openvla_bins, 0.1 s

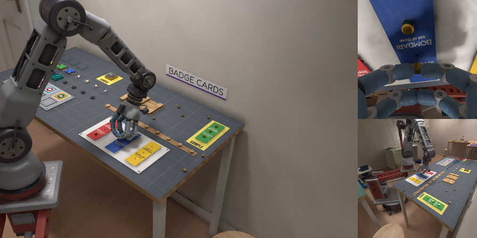R -232 70 1290, -39 89 24, 67 46 -59, 6, tips 19 -11 130, 18 11 130, -18 6 129, -18 -5 129. Base. Camera 1657, 5 -81 -58

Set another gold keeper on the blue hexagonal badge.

128 128 128 128 128 128 0 128 128 128 128 128 128 128 128 128 128 128 128 128 128 128
